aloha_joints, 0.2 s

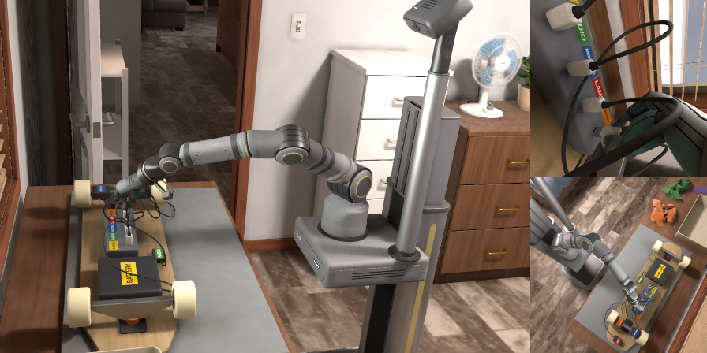R joints -25 54 -47 68 16 27 -18, 679 -99 92, 4 -54 -84, 100 3 2, 3, tips 13 28 104, 13 50 105, 5 38 53. Torso joints 461. Base. Camera 768 1495 842, -27 -88 -38, -96 26 8
[-0.439, 0.934, -0.821, 1.191, 0.281, 0.470, -0.307, 0.04, 0.013, 0.028, 0.104, 0.013, 0.050, 0.105, 0.005, 0.038, 0.053, 0.461, 0.000, 0.000, 0.000]

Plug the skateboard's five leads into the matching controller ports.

[-0.440, 0.941, -0.819, 1.198, 0.282, 0.458, -0.304, 0.00, 0.015, 0.044, 0.098, 0.016, 0.033, 0.098, 0.005, 0.038, 0.053, 0.461, 0.000, 0.000, 0.000]
